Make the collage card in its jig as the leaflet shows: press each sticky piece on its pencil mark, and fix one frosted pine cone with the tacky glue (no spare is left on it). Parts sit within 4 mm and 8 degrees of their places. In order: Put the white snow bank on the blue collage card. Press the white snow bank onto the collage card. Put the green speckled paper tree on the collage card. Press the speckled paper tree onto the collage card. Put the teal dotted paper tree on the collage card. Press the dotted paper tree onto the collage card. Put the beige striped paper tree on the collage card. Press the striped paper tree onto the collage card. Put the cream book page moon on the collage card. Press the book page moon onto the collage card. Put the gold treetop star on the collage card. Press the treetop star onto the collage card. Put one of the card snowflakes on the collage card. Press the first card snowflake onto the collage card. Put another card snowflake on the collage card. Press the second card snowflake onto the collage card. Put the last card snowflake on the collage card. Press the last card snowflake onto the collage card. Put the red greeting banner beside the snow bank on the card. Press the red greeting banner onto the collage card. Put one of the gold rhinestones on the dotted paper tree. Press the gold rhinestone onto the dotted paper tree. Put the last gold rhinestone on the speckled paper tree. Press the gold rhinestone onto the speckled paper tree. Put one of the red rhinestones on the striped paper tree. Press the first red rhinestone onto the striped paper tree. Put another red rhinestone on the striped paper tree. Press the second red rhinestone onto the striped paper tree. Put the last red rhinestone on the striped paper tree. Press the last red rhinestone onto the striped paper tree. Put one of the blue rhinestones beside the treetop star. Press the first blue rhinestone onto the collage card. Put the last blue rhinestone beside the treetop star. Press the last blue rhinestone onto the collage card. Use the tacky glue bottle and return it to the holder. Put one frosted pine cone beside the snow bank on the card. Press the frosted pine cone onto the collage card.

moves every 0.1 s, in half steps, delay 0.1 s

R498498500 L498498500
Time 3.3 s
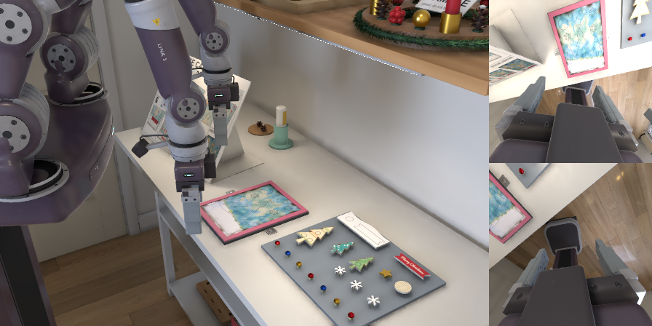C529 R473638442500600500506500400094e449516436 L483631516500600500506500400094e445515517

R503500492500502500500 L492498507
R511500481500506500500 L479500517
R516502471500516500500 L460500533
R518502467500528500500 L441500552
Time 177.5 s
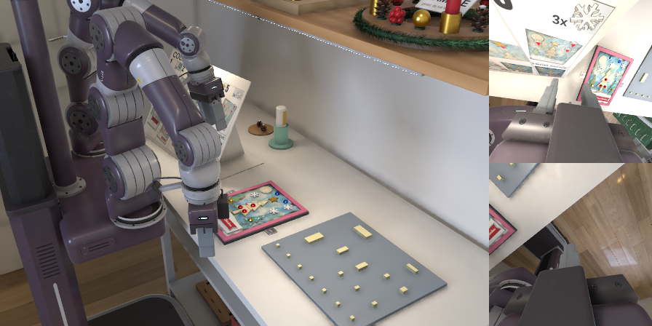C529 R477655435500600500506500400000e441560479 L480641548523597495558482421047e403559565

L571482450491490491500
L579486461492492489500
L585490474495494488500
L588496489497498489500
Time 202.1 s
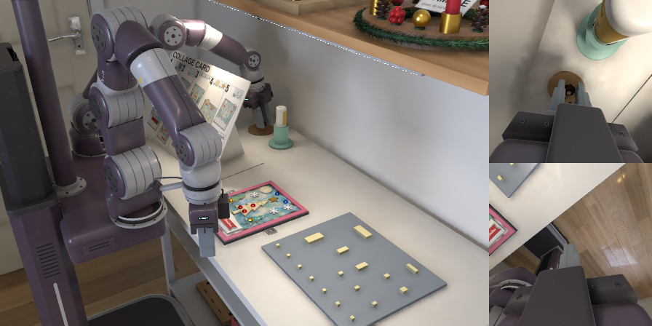C529 R477655435500600500506500400000e441560479 L513673624521598504433517428023e444588595

L494430453504500489500
L494434442505500487500
L496436436504500489500
L503442433501504489500
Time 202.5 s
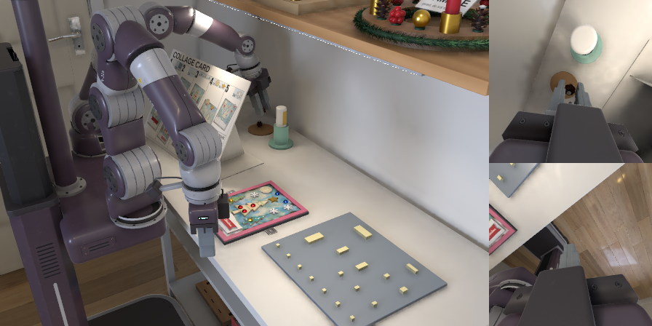C529 R477655435500600500506500400000e441560479 L513660617527596506434523428023e437578588

L512448429501508489500
L526460428500512491500
L539474426499516493500
L549490429499518497500
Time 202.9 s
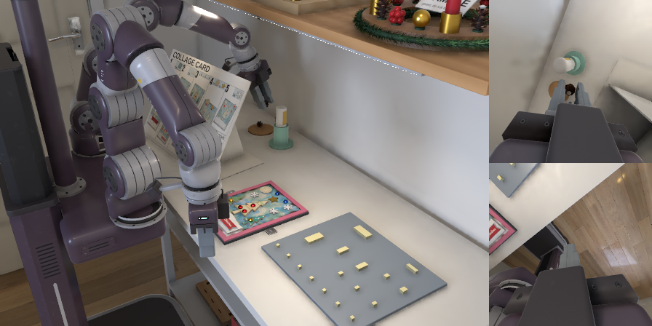C529 R477655435500600500506500400000e441560479 L515647601535593507433530432023e432572580

L554502432500518500500
L554510432500518500500
L552516431503520499500
L547520428505522498500
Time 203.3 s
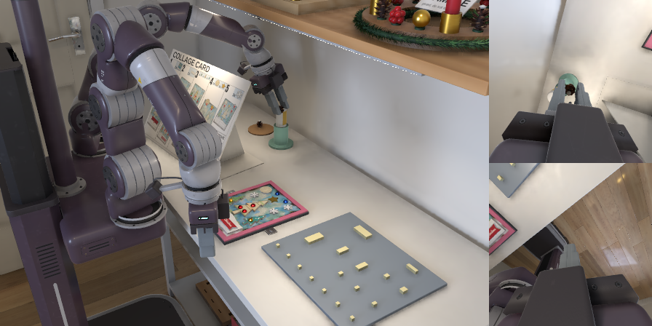C529 R477655435500600500506500400000e441560479 L526647586536593503425531442023e439576575

L539524426505524498500
L528524422507526499500
L516524417509528500500
L505524416511528501500
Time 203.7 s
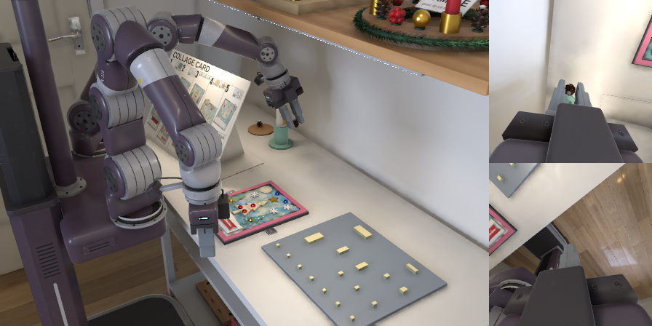C529 R477655435500600500506500400000e441560479 L535652570536593501416533457023e446582569

L496522416511528501500
L485522416510524503500
L477520418509520505500
L465518423506512506500
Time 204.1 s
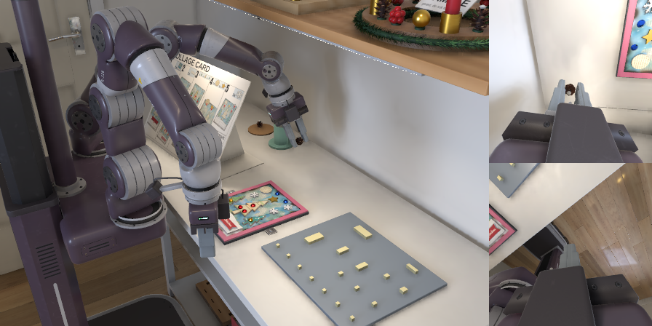C529 R477655435500600500506500400000e441560479 L535657551535594502409534476023e448585560

L456516427503502506500
L444514432499492506500
L435516441497486505500
L429512447495480504500
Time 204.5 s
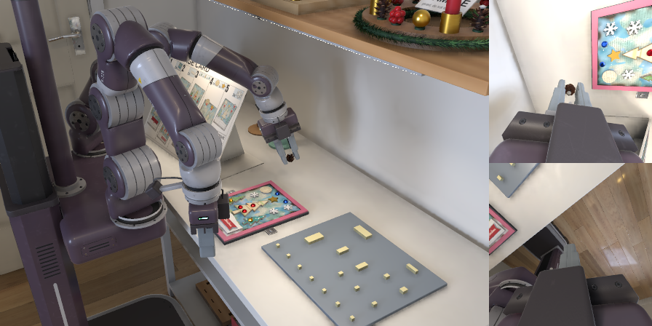C529 R477655435500600500506500400000e441560479 L526661536531595504407531480023e445584552

L424510451493474505500
L421510456493472505500
Re501502498 L419512460493470505500e466472483
L419512460491470504500
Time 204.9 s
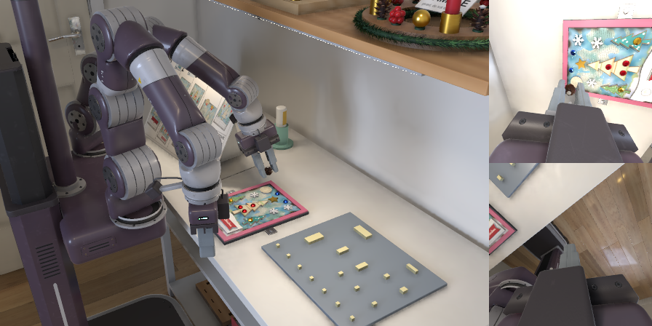C529 R477655435500600500506500400000e441560479 L511664525528596505411527463023e437579547

L419512460491470504500
R499500502 L418514462491470504500
L420512463491472504500
L423512466493474505500
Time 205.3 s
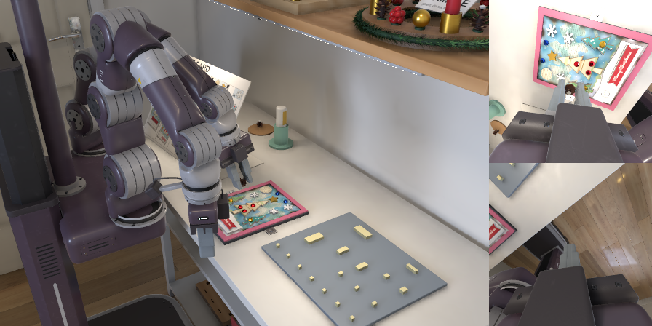C529 R477655435500600500506500400000e441560479 L494667516525597505421523443023e429574544

L428512469493476505500
L446514477495482504500
L467514486496488503500
L485508494
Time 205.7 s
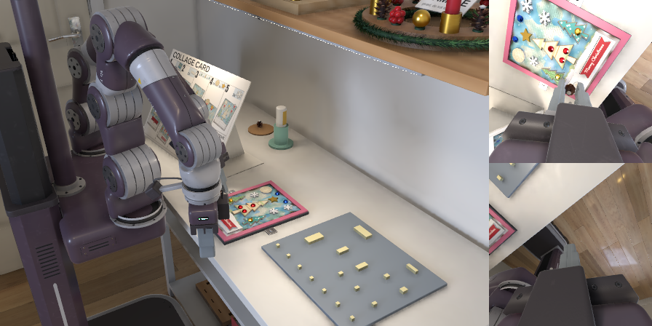C529 R477655435500600500506500400000e441560479 L479670509522597504431519430023e423572542

L494502499499498502500
hold
hold
hold
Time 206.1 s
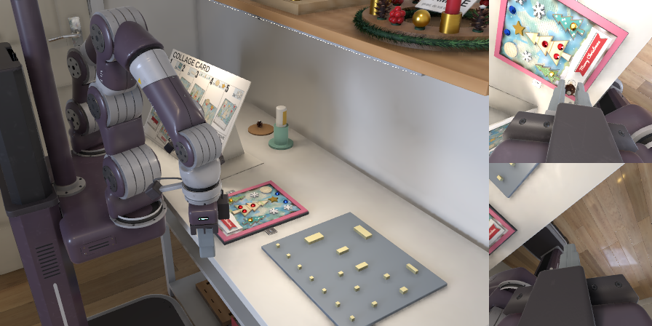C529 R477655435500600500506500400000e441560479 L477671508521598504433517428023e423573541

hold
L501500503
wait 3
L498508503500500500490
L496516503500500500490
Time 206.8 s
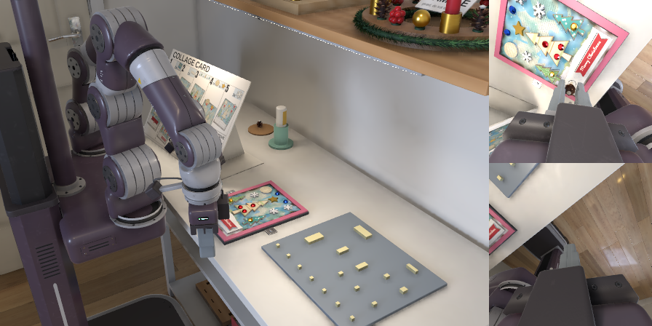C529 R477655435500600500506500400000e441560479 L478671509521598504433517428023e423573541

R499498502 L496520503500500500490
L497516501500500500490
L499512502498500499490
L499508502
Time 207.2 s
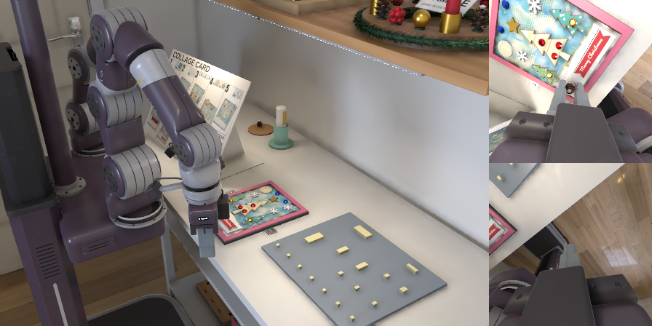C529 R477655435500600500506500400000e441560479 L477675509521598504433517428020e424574540

L499508502500500500500
L499510502
hold
L499510502499500502511
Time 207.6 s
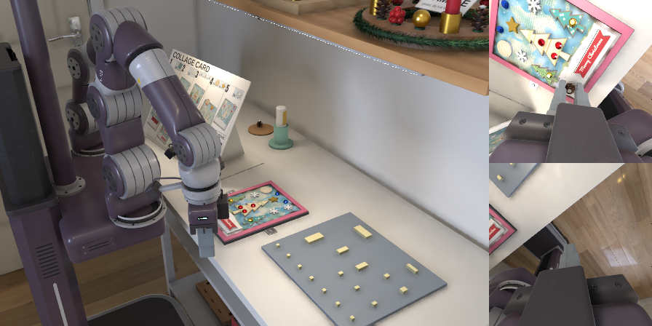C529 R477655435500600500506500400000e441560479 L477675509521598504433518428020e424574540

hold
L501506503500500500500
hold
L497496501
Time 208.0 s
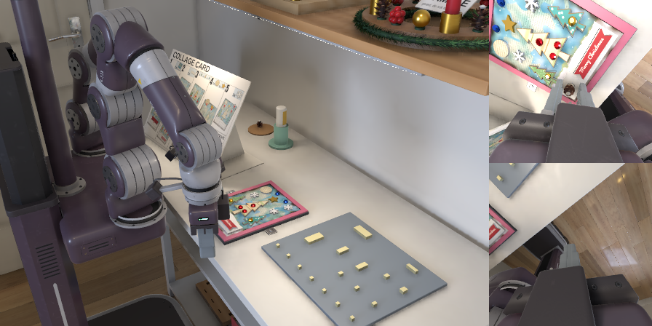C529 R477655434500600500506500400000e441560479 L477677509521598504433517428031e425575539

L497488501
L499476502499500502500
L499472502498500512500
L498474503496500523500
